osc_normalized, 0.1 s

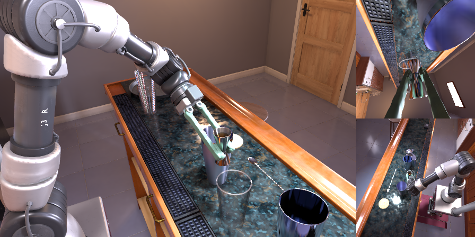R 479 -28 206, 26 -72 -65, 94 34 0, 21. Camera 199 -488 627, 30 80 -52, 92 -39 -7

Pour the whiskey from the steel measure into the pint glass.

[0.000, 0.000, 0.000, 0.000, 0.000, 0.000, 1.00]
